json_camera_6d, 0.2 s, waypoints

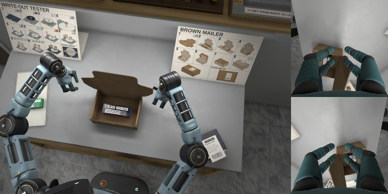R 72 9 1213, -12 32 94, -39 85 -34, 23, tips 19 -19 131, 19 20 131, -19 19 131, -19 -20 131. L -356 -60 1244, 14 37 92, -6 -92 38, 23, tips 18 20 131, 19 -19 131, -19 -19 131, -19 19 131. Base. Camera 2165, -2 -33 -94
{"right": {"position": [0.072, 0.009, 1.213], "rotation": [0.911, 0.411, -0.028, -0.395, 0.852, -0.343], "gripper": 0.023, "thumb": [0.019, -0.019, 0.131], "index": [0.019, 0.020, 0.131], "middle": [-0.019, 0.019, 0.131], "ring": [-0.019, -0.020, 0.131]}, "left": {"position": [-0.356, -0.060, 1.244], "rotation": [-0.988, 0.110, 0.104, -0.062, -0.922, 0.381], "gripper": 0.023, "thumb": [0.018, 0.020, 0.131], "index": [0.019, -0.019, 0.131], "middle": [-0.019, -0.019, 0.131], "ring": [-0.019, 0.019, 0.131]}, "base": [0.000, 0.000, 0.000]}

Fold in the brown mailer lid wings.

{"right": {"position": [0.075, -0.027, 1.226], "rotation": [0.977, 0.205, 0.059, -0.173, 0.923, -0.344], "gripper": 0.023, "thumb": [0.018, -0.019, 0.131], "index": [0.019, 0.020, 0.131], "middle": [-0.019, 0.020, 0.131], "ring": [-0.019, -0.019, 0.132]}, "left": {"position": [-0.355, -0.095, 1.258], "rotation": [-0.974, -0.104, 0.199, 0.169, -0.924, 0.344], "gripper": 0.023, "thumb": [0.018, 0.020, 0.131], "index": [0.019, -0.019, 0.131], "middle": [-0.019, -0.019, 0.131], "ring": [-0.019, 0.019, 0.131]}, "base": [0.000, 0.000, 0.000]}
